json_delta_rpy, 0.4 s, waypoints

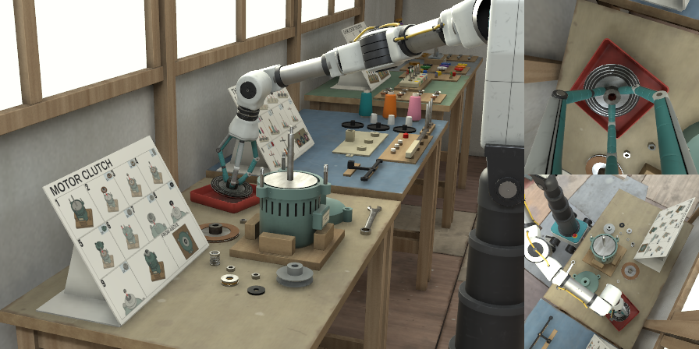R 721 -476 56, 24 -9 -97, -94 22 -26, 27, tips 0 -19 198, 18 11 199, -17 11 199. Base. Camera 59 1417 696, 28 -91 -29, -96 -29 1

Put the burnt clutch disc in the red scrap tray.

{"arm": {"position": {"x": 0.7, "y": -0.1, "z": -30.5}, "rotation": {"roll": -0.2, "pitch": -0.5, "yaw": 0.0}, "grip": 0.08, "thumb": {"thumb_x": 0.0, "thumb_y": 14.7, "thumb_z": -4.2}, "index": {"index_x": -21.0, "index_y": -12.1, "index_z": -7.9}, "middle": {"middle_x": 21.6, "middle_y": -11.6, "middle_z": -8.9}}, "base": {"forward": 0.3, "left": -0.1, "turn_left": 0.0}}
